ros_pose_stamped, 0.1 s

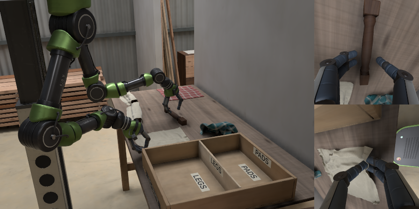R 315 -133 36, 38 -1 -92, -92 2 -38, 0, tips 0 -5 145, 12 5 146, -12 5 147. L 581 236 59, 10 1 -99, 98 14 11, 44, tips 0 31 146, 12 -30 147, -12 -30 147. Base. Camera 96 -1283 685, 23 91 -35, 96 -26 -4
right_pose: {position: {x: 0.3151, y: -0.1330, z: 0.0363}, orientation: {x: -0.687, y: 0.700, z: -0.139, w: 0.135}}
right_gripper: {position: 0.0000}
right_thumb: {thumb_x: 0.0000, thumb_y: -0.0055, thumb_z: 0.1447}
right_index: {index_x: 0.0115, index_y: 0.0054, index_z: 0.1462}
right_middle: {middle_x: -0.0115, middle_y: 0.0049, middle_z: 0.1467}
left_pose: {position: {x: 0.5806, y: 0.2362, z: 0.0594}, orientation: {x: 0.655, y: 0.754, z: 0.038, w: 0.037}}
left_gripper: {position: 0.0437}
left_thumb: {thumb_x: 0.0000, thumb_y: 0.0309, thumb_z: 0.1456}
left_index: {index_x: 0.0115, index_y: -0.0299, index_z: 0.1467}
left_middle: {middle_x: -0.0115, middle_y: -0.0298, middle_z: 0.1469}
base: {forward: 0.0000, left: 0.0000, turn_left: 0.000}

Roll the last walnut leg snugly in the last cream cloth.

right_pose: {position: {x: 0.3150, y: -0.1330, z: 0.0363}, orientation: {x: -0.687, y: 0.700, z: -0.139, w: 0.135}}
right_thumb: {thumb_x: 0.0000, thumb_y: 0.0082, thumb_z: 0.1381}
right_index: {index_x: 0.0115, index_y: -0.0052, index_z: 0.1415}
right_middle: {middle_x: -0.0115, middle_y: -0.0074, middle_z: 0.1411}
left_pose: {position: {x: 0.5827, y: 0.2352, z: 0.0477}, orientation: {x: 0.651, y: 0.757, z: 0.038, w: 0.036}}
left_gripper: {position: 0.0441}
left_index: {index_x: 0.0115, index_y: -0.0300, index_z: 0.1466}
left_middle: {middle_x: -0.0115, middle_y: -0.0297, middle_z: 0.1469}
